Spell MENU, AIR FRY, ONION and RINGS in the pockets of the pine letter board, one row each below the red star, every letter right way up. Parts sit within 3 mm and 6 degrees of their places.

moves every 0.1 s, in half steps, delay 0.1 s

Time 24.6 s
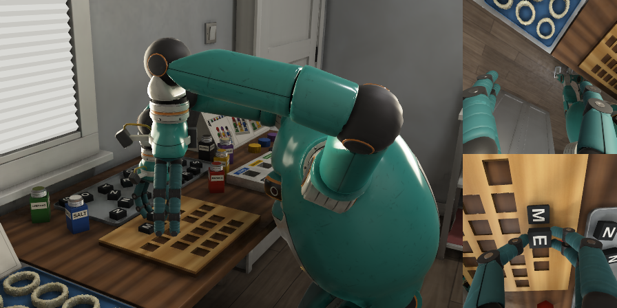C519 R455638536500600500413500549031t500476645i512524646m488524647e467578609 L478587437500600500499500600126t500575645i512426647m488426647e547543414

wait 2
R503508503
R505518509500502500500
R505520509
R504516506
R501510503
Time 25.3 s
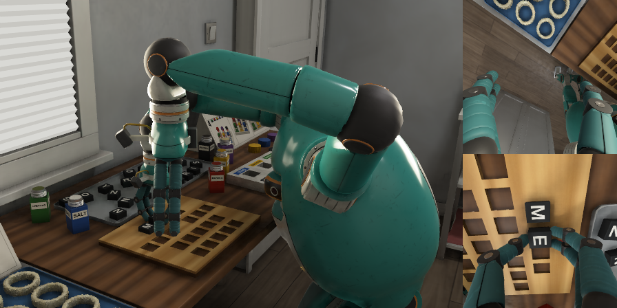C519 R456641537500600500413500550031t500476645i512524646m488524647e467580611 L478587437500600500499500600126t500575645i512426647m488426647e547543414

R500506500t500508498i500494499m500493499
Rt500503499i500498499m500498499
Rt500499500i500501500m500501500
R500500500t500498500i500502500m500502500
R500498500t500497500i500503500m500504500
Rt500497500i500503500
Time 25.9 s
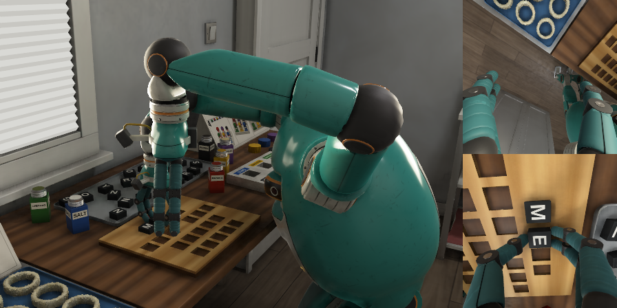C519 R456643538500600500413500550034t500474645i512525646m488525647e467580611 L478587437500600500499500600126t500575645i512426647m488426647e547543414

hold
hold
Rt500499500i500501500
R500498500
R500486500
R499472502
